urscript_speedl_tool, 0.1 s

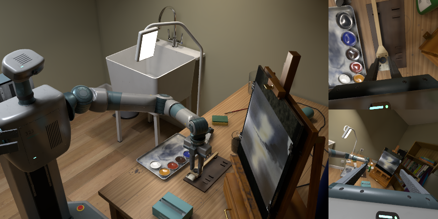R -419 549 697, 91 7 42, 42 -33 -85, 128. L 145 1098 1155, 0 100 0, 76 0 -65, 33. Base. Camera 1147, 0 54 84, 100 1 0

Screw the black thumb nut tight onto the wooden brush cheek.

speedl(in_tool([0.000, 0.000, 0.000, 0.00, 0.00, 0.00]), a=5) # right
rq_move(0) # right
speedl(in_tool([-0.006, 0.002, 0.000, -0.01, -0.01, -1.96]), a=5) # left
rq_move(189) # left
set_base([0.000, 0.000, 0.00])
